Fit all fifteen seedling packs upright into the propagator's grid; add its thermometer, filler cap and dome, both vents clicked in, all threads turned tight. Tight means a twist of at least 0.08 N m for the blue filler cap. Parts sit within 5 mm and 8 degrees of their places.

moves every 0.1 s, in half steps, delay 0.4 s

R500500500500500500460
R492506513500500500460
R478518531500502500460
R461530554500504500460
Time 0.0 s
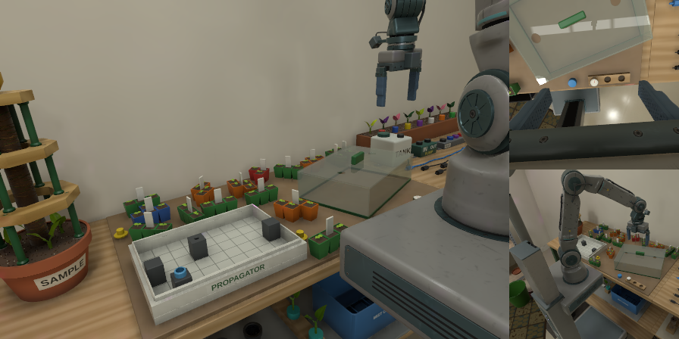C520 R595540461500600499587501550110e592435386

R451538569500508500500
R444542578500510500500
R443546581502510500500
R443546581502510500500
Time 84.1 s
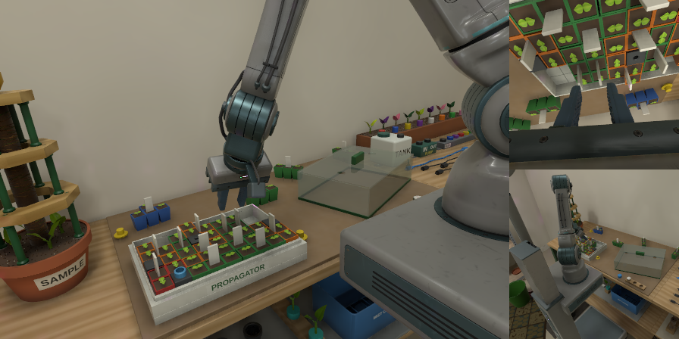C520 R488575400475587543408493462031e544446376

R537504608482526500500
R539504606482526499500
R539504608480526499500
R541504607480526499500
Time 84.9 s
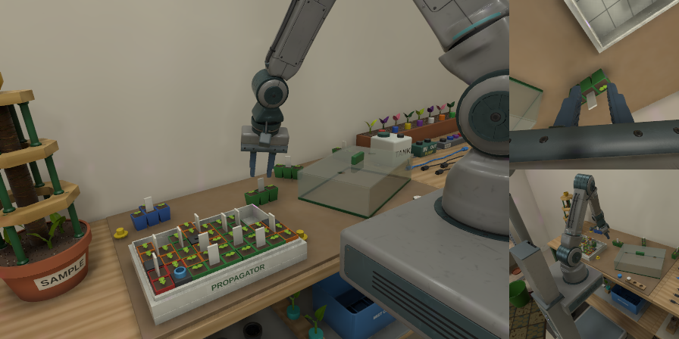C520 R503576444486596525401486498031e560450406

R539504608487524494500
R537504606487522494500
R537504606487522496500
R537504608489520495500
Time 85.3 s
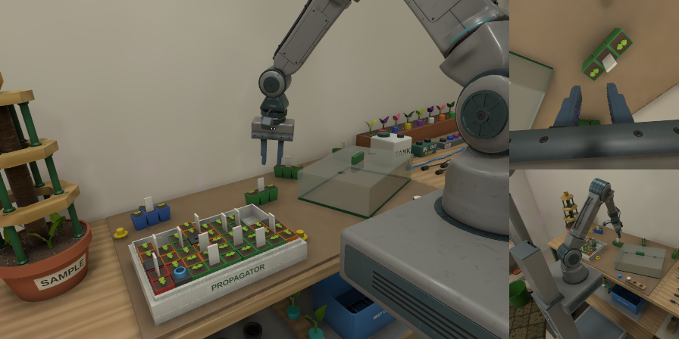C520 R511577466492599515402489518031e571459422

R537508606491518495500
R531514593493514495500
R524520573497508496500
R514516544500504498500
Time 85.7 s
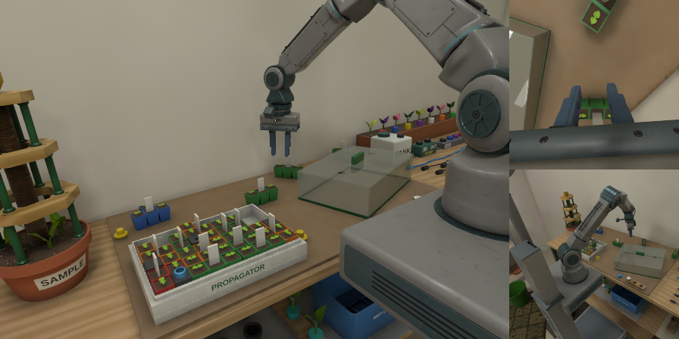C520 R519577488497600505406495534031e575471434

R507508519
hold
R500500500
hold
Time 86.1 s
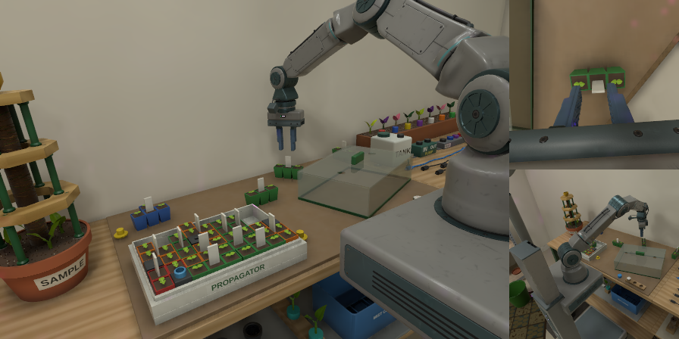C520 R526580507500600500410500544031e574486442

R498512500500500500497
R496534503
R495548505500502500497
R496548503
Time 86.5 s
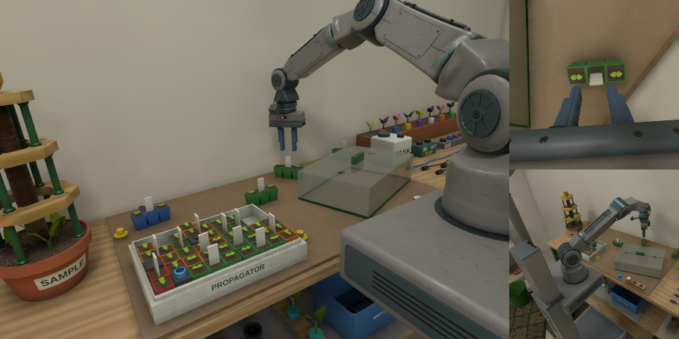C520 R527581509500600500410500544031e574488443

R500532500500500500497
R502520500
R500510502500500500497
hold
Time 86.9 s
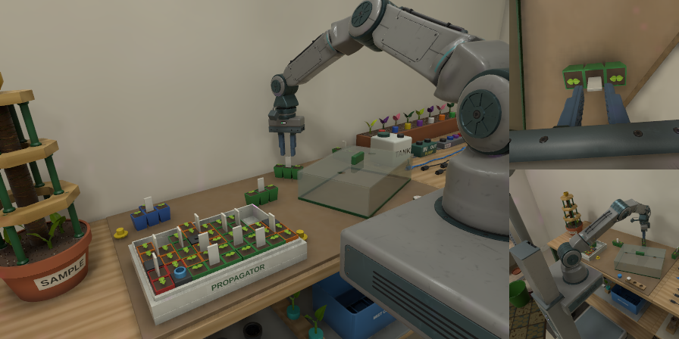C520 R527587510500600500411500545025e573492445

R500502500500500500497
hold
hold
hold
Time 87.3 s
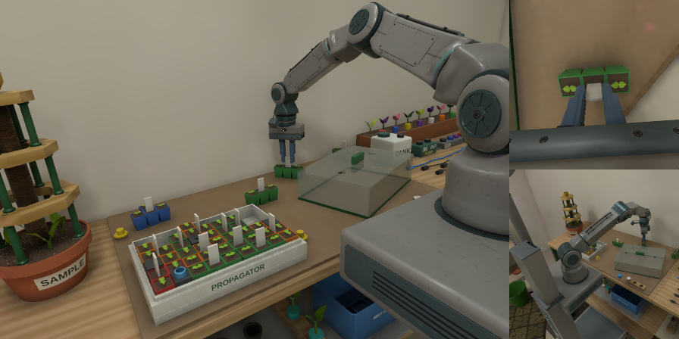C520 R527592510500600500411500545020e572495446

hold
R497474496
R497446490
R490422471502504500500
R483420448500506500500
R472432427500510500500
R466450412500514500500
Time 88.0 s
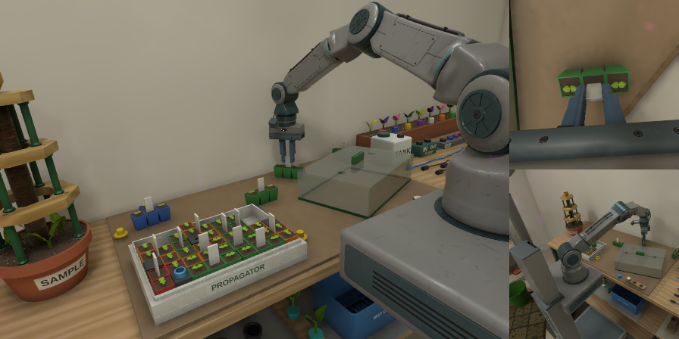C520 R526591510500600500411500545019e572494445

R464470402500516500500
R464480398498518502500
R464488398498520502500
R462490398500522500500
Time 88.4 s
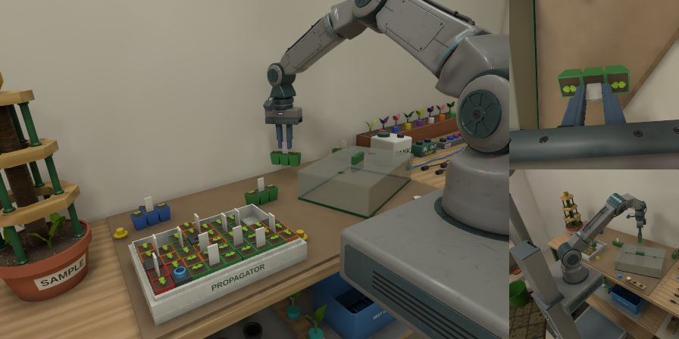C520 R524577503500600500412500547019e573479439

R461492396500524500500e480460454
R461494396500524500500
R464494398498524500500
R461494396498522500500
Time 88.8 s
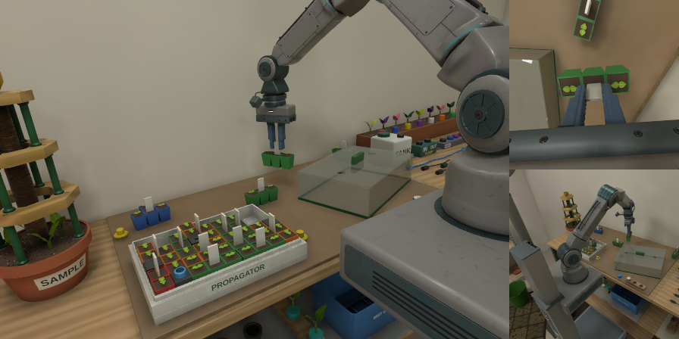C520 R516571483500600500418500557019e571466429

R461494396500522500500
R463494396500522500500
R461496396500520500500
R462502398498518500500
